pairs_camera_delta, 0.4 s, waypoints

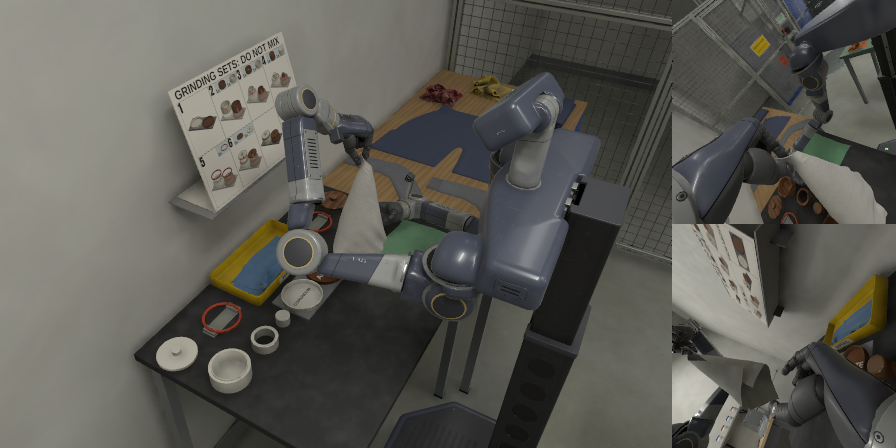R 127 -21 1602, -8 28 -96, -100 -7 6, 27, tips 15 18 124, 15 76 126, 7 43 75, -10 40 66, -21 39 59. L 59 -151 1299, 16 66 73, -85 47 -23, 0, tips 13 -40 125, 17 -52 126, 7 -45 63, -10 -43 56, -22 -42 51. Base. Camera 1170, 1 -78 -63

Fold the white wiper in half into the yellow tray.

R: position x=+0 y=+3 z=+3 rotation rx=-3.0 ry=-0.4 rz=-0.6 grip=-1 thumb thumb_x=+0 thumb_y=+0 thumb_z=+0 index index_x=+0 index_y=-1 index_z=+0 middle middle_x=+0 middle_y=+0 middle_z=+0 little little_x=-1 little_y=+0 little_z=-1 | L: position x=+2 y=-2 z=+2 rotation rx=+0.2 ry=+3.0 rz=+2.4 thumb thumb_x=+2 thumb_y=-13 thumb_z=-4 index index_x=+2 index_y=+12 index_z=-5 middle middle_x=+0 middle_y=+0 middle_z=+0 ring ring_x=+0 ring_y=+0 ring_z=+0 little little_x=+1 little_y=+1 little_z=+1 | base forward=+0 left=+0 turn_left=+0.0
